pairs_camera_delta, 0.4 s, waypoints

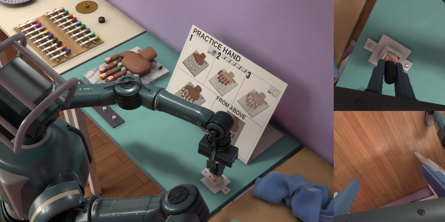R -77 549 998, 3 70 72, -41 -64 65, 110. L 153 184 1500, 2 70 72, -84 -37 38, 18. Base. Camera 2045, -3 -70 -72

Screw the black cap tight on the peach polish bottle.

R: position x=+0 y=+0 z=+0 | L: position x=+1 y=+0 z=+0 rotation rx=+0.1 ry=+4.4 rz=+3.8 grip=-10 | base forward=+0 left=+0 turn_left=+0.0
